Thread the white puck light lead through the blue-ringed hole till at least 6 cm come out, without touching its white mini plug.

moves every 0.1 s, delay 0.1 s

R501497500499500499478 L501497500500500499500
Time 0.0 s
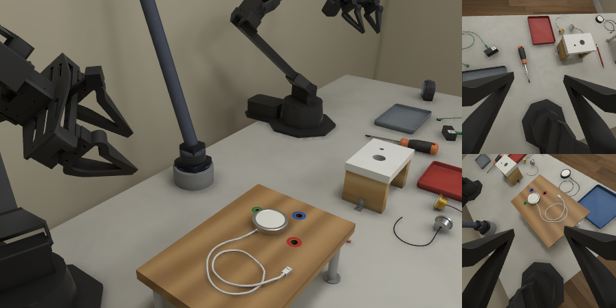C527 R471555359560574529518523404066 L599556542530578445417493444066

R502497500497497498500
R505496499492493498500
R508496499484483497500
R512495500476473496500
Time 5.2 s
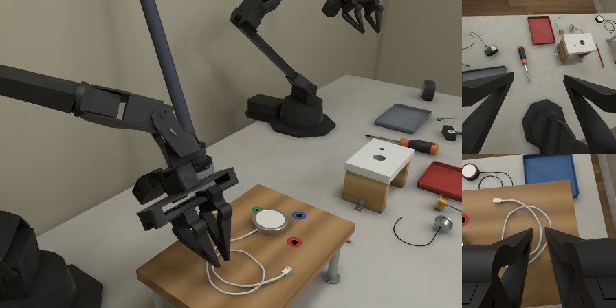C527 R498599361543583463432502426016 L599556542530578445417493444066

R502517499
R502511499
hold
hold
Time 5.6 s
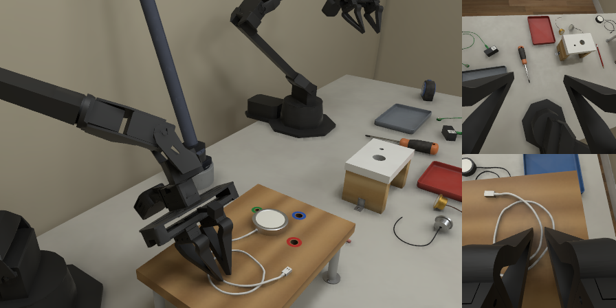C527 R498603361544582464434503425014 L599556542530578445417493444066

R501504499500501500486
R501503499
hold
hold
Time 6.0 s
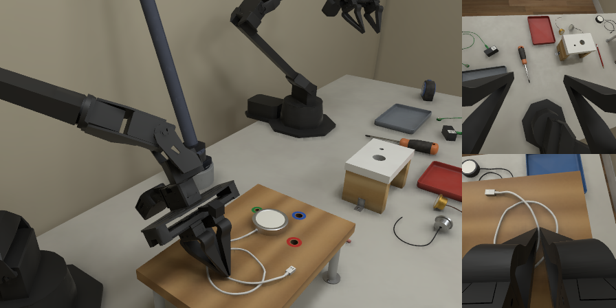C527 R499603362545582465434504425001 L599556542530578445417493444066

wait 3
R501490498500501499500
R503477501500500497500
R505462504500499496500
R508449508501498495500
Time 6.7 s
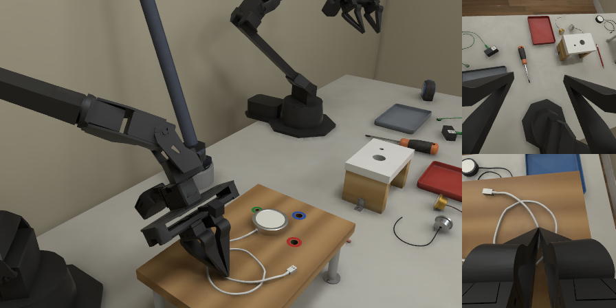C527 R499601362545582464434503425000 L599556542530578445417493444066

R512445516501496498500
R515446522500494500500
R519448531500491502500
R522451538500488502500
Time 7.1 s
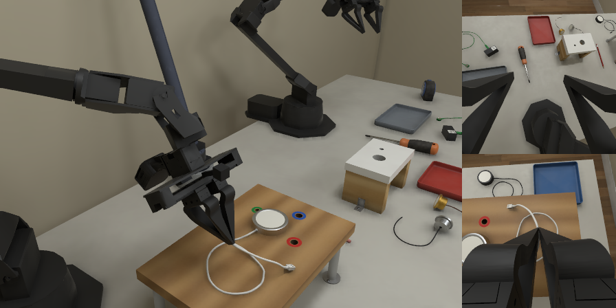C527 R502588365546581465437503422000 L599556542530578445417493444066

R526456543501485503500
R529460547502482503500
R530467550502479503500
R529474551503478503500
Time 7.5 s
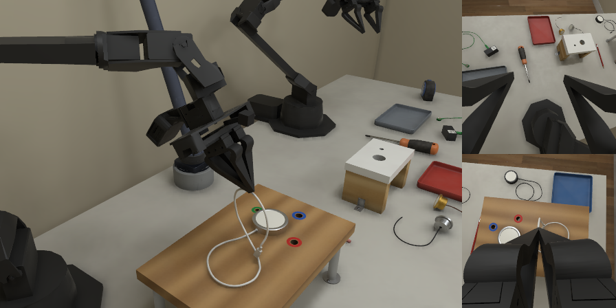C527 R509575377547584473450500413000 L599556542530578445417493444066

R527483549503478502500
R525492544504481501500
R519502532503487500500
R513510521502493500500
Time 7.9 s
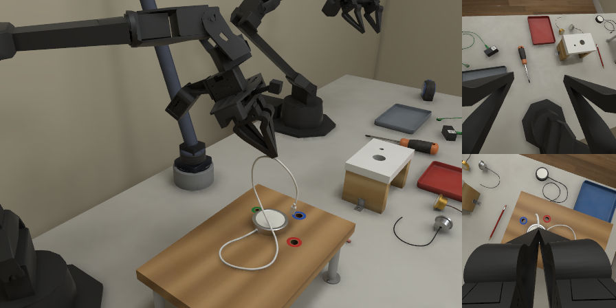C527 R518571392548586486473499404000 L599556542530578445417493444066

R507510512
R504507507
R501504503
hold
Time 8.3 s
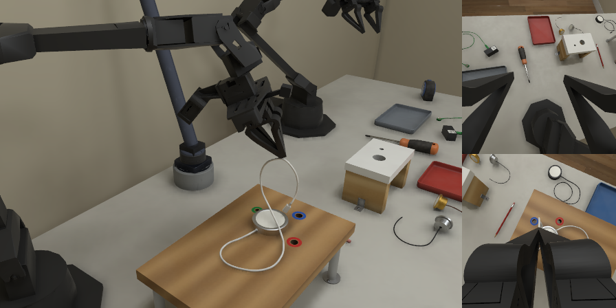C527 R521575397548587490479500402000 L599556542530578445417493444066

hold
hold
hold
hold
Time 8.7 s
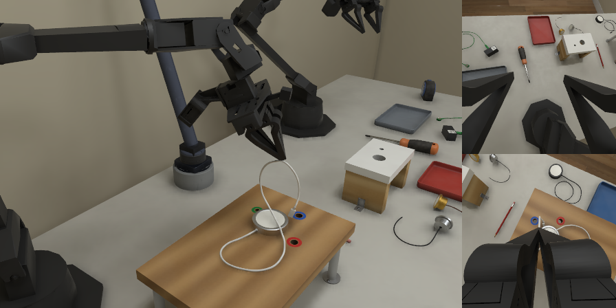C527 R521576397548587490479501402000 L599556542530578445417493444066

R502498505502500498500
R504497508505500496500
R505494511510500492500
R505491511513500489500
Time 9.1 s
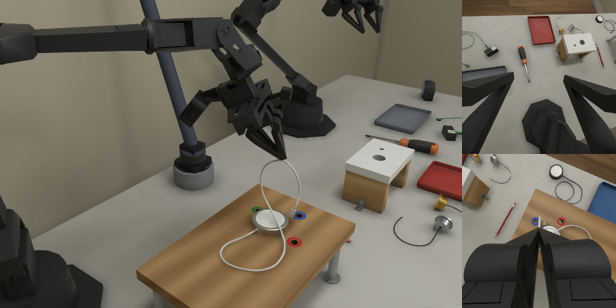C527 R522576397549587491478502402000 L599556542530578445417493444066

R503489507514501488500
R501488503514501488500
R500491501511501490500
R500492500508500493500
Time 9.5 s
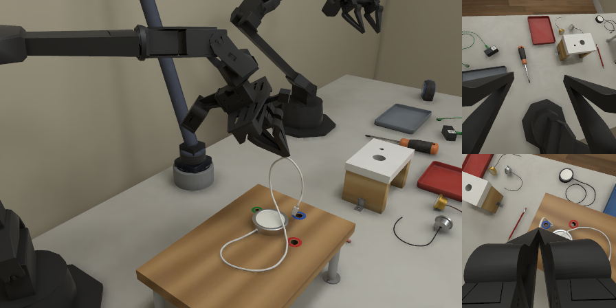C527 R523576400557582501479516404000 L599556542530578445417493444066

R499492500505500495500
hold
hold
hold
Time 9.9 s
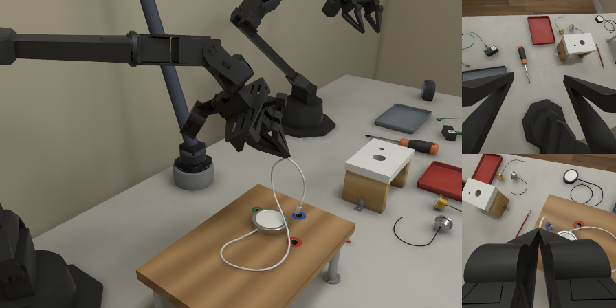C527 R523576401561579506480522405000 L599556542530578445417493444066

hold
hold
hold
hold
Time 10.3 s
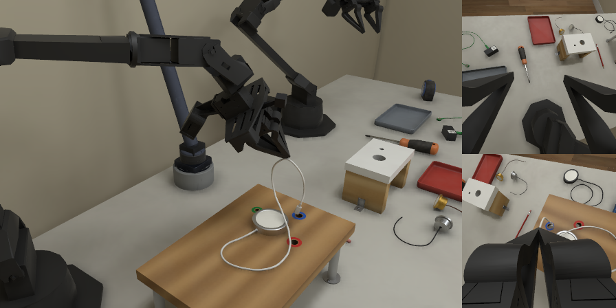C527 R523577401561579506480522405000 L599556542530578445417493444066

hold
hold
hold
hold
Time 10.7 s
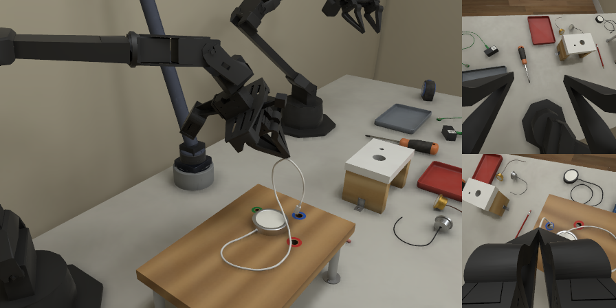C527 R523577401561579506480522405000 L599556542530578445417493444066

hold
hold
hold
hold
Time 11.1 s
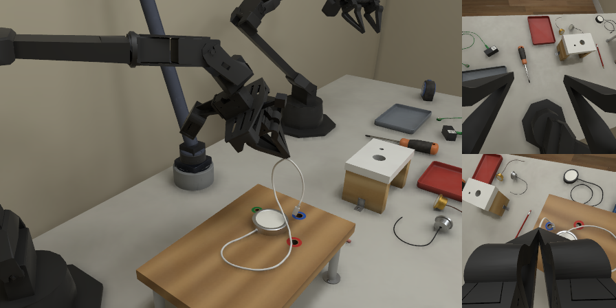C527 R523577401561579506480522405000 L599556542530578445417493444066

hold
hold
hold
hold
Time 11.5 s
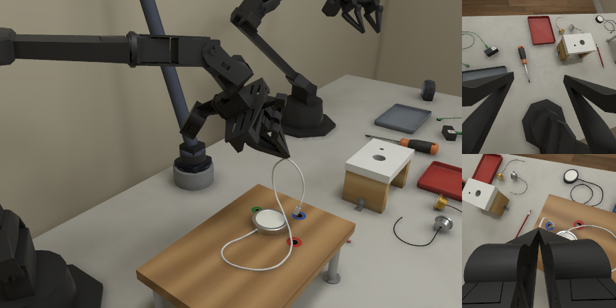C527 R523577401561579506480522405000 L599556542530578445417493444066

hold
hold
hold
hold
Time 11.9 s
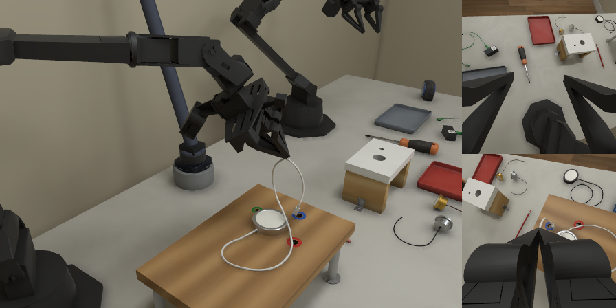C527 R523577401561579506480522405000 L599556542530578445417493444066

hold
R503492502501500497500
R507493506500499498500
R508495508
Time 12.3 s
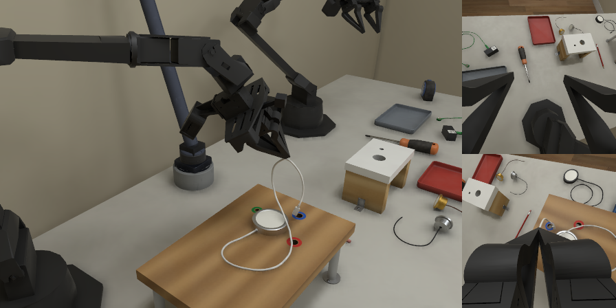C527 R523577401561579506480522405000 L599556542530578445417493444066

R509496510
R506498507
R503500505500500499500
hold
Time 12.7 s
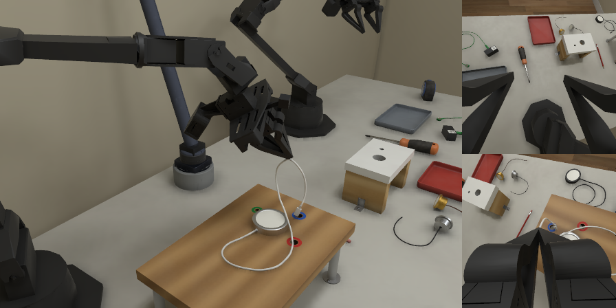C527 R525578402560580505480521404000 L599556542530578445417493444066

R501498502
hold
hold
hold
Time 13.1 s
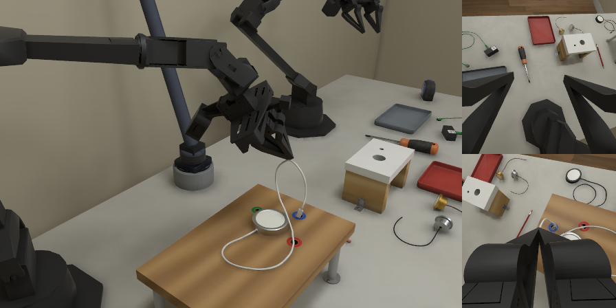C527 R525578403560580505480521404000 L599556542530578445417493444066

hold
hold
hold
hold
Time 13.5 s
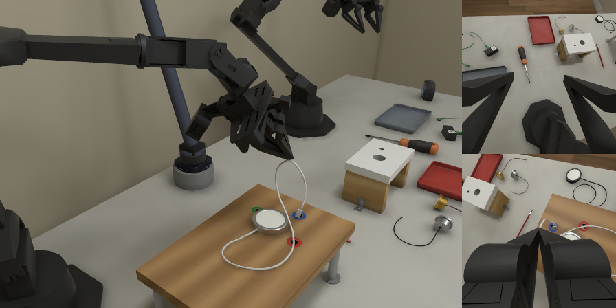C527 R525578403560580505480521404000 L599556542530578445417493444066

hold
hold
hold
hold
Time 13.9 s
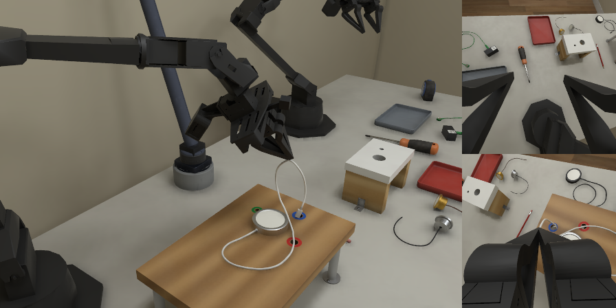C527 R525578403560580505480521404000 L599556542530578445417493444066

hold
hold
hold
hold
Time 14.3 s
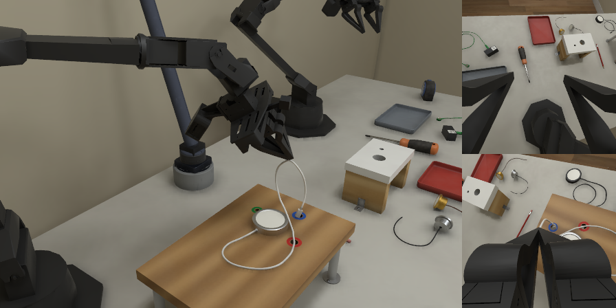C527 R525578403560580505480521404000 L599556542530578445417493444066

hold
hold
hold
hold
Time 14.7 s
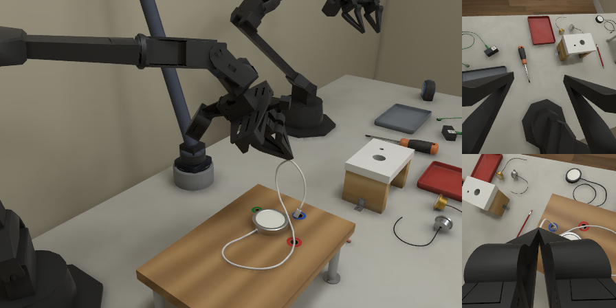C527 R525578403560580505480521404000 L599556542530578445417493444066

hold
hold
hold
hold
hold
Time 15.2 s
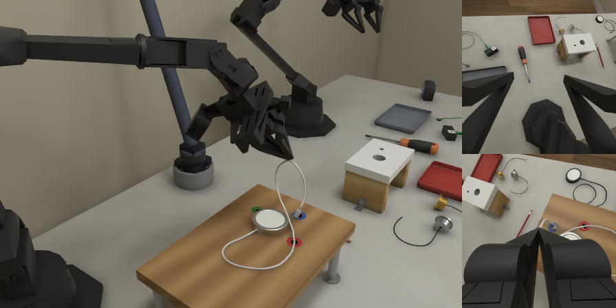C527 R525578403560580505480521404000 L599556542530578445417493444066

hold
R502493501
R503490502501500498500
R503488502
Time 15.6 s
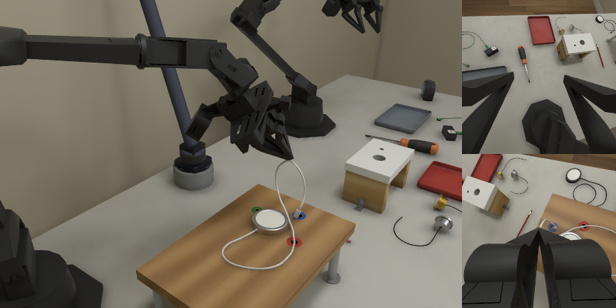C527 R525579403560580505480521404000 L599556542530578445417493444066

R504487503
R503488503
hold
hold
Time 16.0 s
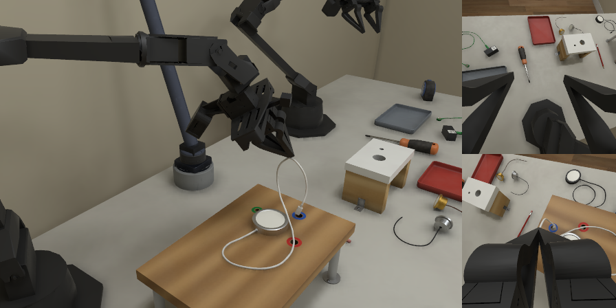C527 R525577403560580505480521404000 L599556542530578445417493444066

hold
hold
hold
hold
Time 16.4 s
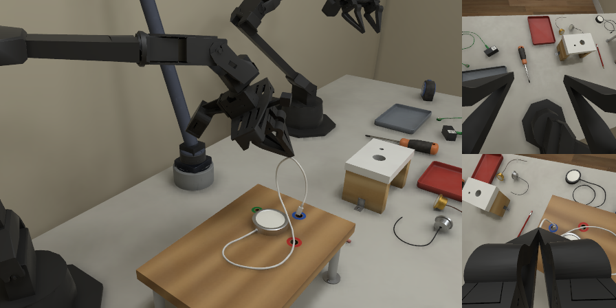C527 R525577403560580505480521404000 L599556542530578445417493444066

hold
hold
hold
hold
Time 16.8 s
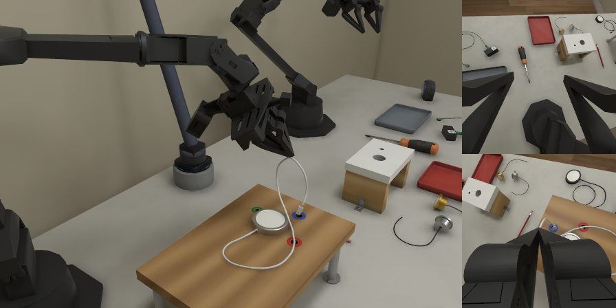C527 R525577403560580505480521404000 L599556542530578445417493444066

hold
hold
hold
hold
